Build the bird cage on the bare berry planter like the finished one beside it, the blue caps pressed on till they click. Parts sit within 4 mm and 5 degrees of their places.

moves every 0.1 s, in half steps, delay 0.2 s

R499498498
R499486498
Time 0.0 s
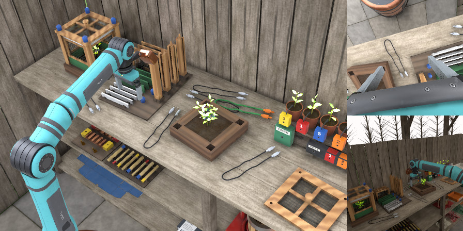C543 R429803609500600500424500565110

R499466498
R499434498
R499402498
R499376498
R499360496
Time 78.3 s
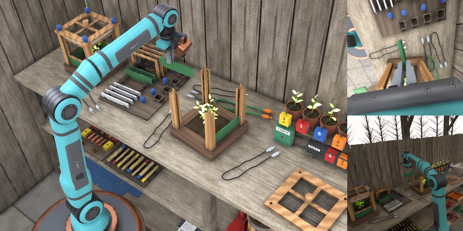C543 R478786639499600501560500580007

R575432393
R562430386499498498500
R547428381499504498500
R524430376499512498500
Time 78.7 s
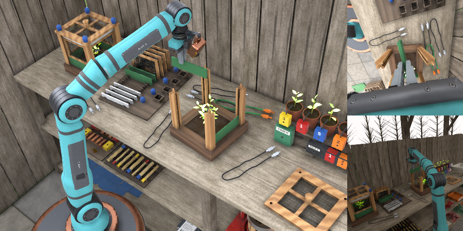C543 R491776623500600501559500581007

R497432371499520498500
R477458374499522498500
R464498380498522501500
R466544403498516501500
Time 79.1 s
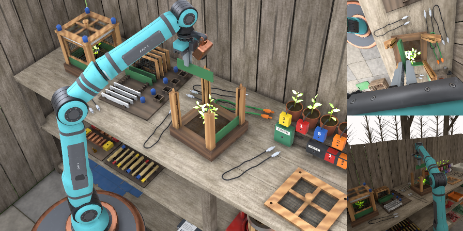C543 R493766603500600501565499576007

R475580434
R485592464499504499500
R492584486
R496566496
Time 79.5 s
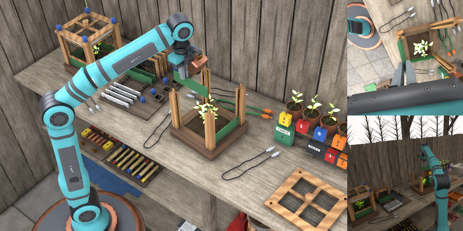C543 R489776590499600500571500571007

R496552499
R497538500
hold
R497508500
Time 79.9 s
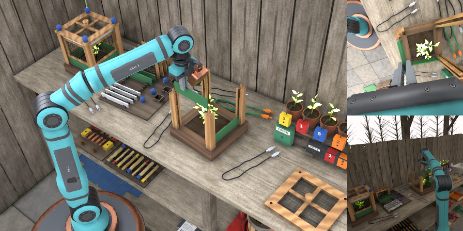C543 R489786589500600500571500571007

hold
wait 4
R493498501
hold
hold
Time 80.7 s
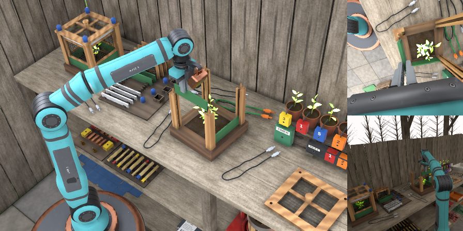C543 R489787589500600500571500571007

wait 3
R497498500
R499500501
R499506501
R497510500
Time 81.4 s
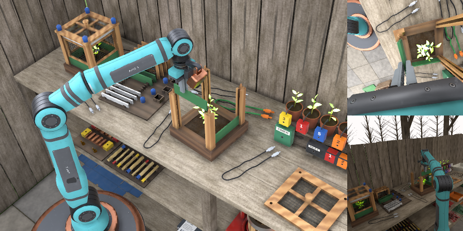C543 R488787590500600500571500571007

R497512500
R496512499
R497512500
R497512500
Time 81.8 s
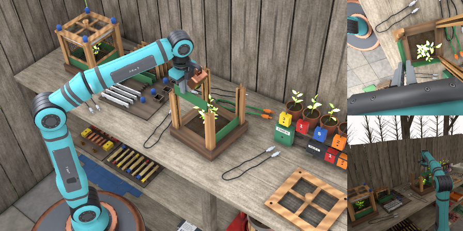C543 R488789590500600500571500571007

R497510500
hold
hold
hold
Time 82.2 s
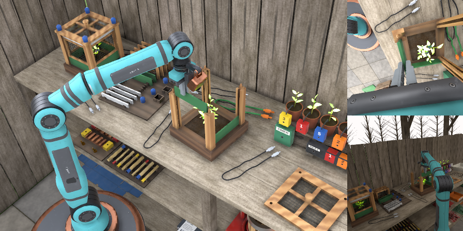C543 R488791590500600500571500571007

R497518500500500500509
R497542500
R497578500500500500509
R497606500500500500509
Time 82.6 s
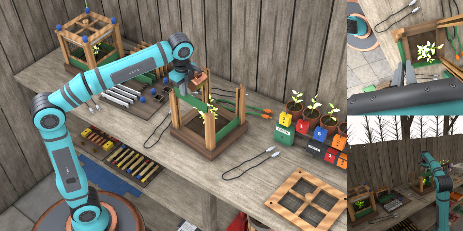C543 R488792590500600500571500571007

R496624499
R496626499500500500509
R496606499
R497580500499506499500
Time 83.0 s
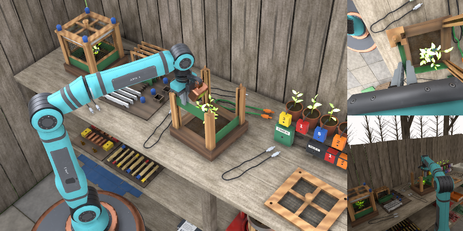C543 R488809590499600500571500571008

R499546499500534497500
R497522500500560497500
R497506500500558500509
R497502500500540500509
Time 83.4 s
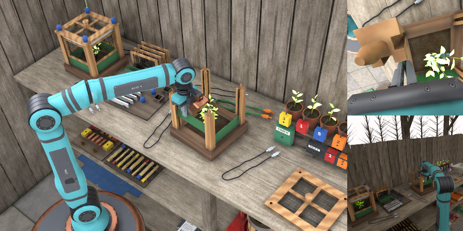C543 R488822590500600500573500568008

R498520499499518502509
R498542499500508500509
R497566501500504500509
R496580503
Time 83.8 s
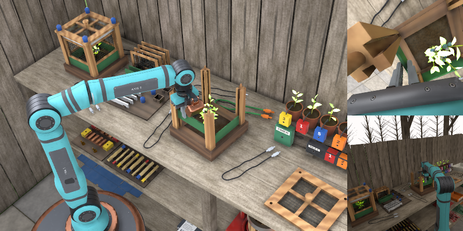C543 R488824590500600500588500548013

R496574503500502500509
R497558501500500500500
R497534501500500500509
hold
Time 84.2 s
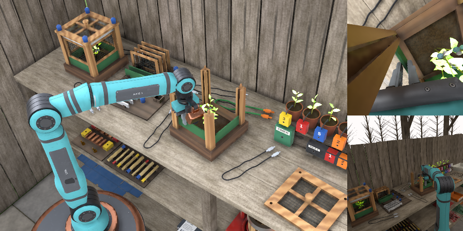C543 R488836590500600500588500547013

hold
R498500499500500500509
hold
hold
